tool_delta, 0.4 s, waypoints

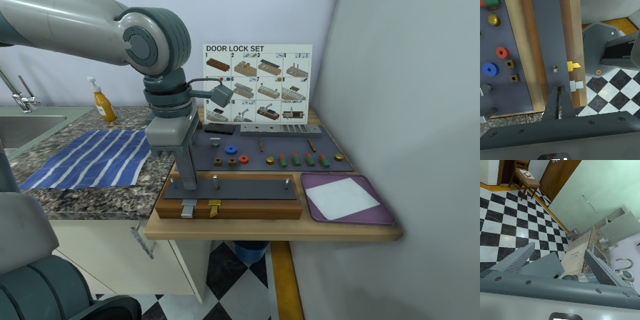R -73 -94 -270, -86 51 -4, -34 -52 78, 128. L -108 287 281, 0 100 1, -1 1 -100, 7. Base. Head 22 39. Camera 349, 0 63 78, 100 0 0

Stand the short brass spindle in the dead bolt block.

R500500500500500500500 L501501500499500499515 B500500500 E499500
